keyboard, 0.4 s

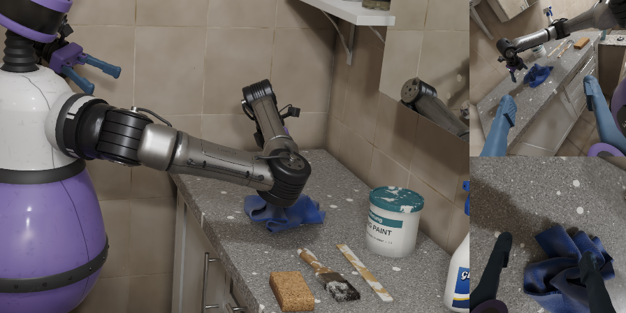R 175 670 1844, 39 90 19, 44 0 -90, 100. L -277 461 1778, 87 37 -32, -39 15 -91, 100. Camera 1674, 2 33 94, 100 -7 0

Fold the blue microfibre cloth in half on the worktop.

R> d10 f48 w10 q1 x58
